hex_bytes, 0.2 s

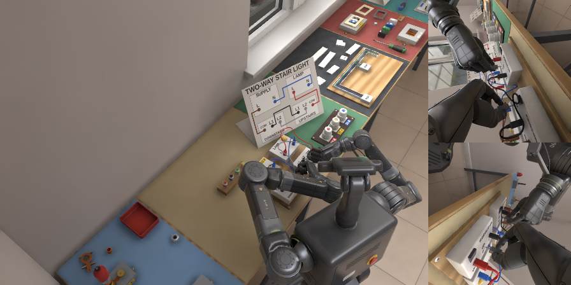R 385 1294 969, -67 53 52, -60 2 -80, 1, tips 17 36 124, 16 58 125, 7 45 63, -11 43 56, -22 42 51. L 301 1292 869, -76 56 34, -37 6 -93, 0, tips 15 -37 124, 16 -58 125, 7 -45 63, -10 -43 56, -22 -42 51. Base. Camera 1379, -2 78 63, 100 3 0

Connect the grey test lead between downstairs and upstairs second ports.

7F6810806800800800FFF8008008008008008008008008008008008008008008007F6813810800800800FF8800800800800800800800800800800800800800800800800800800
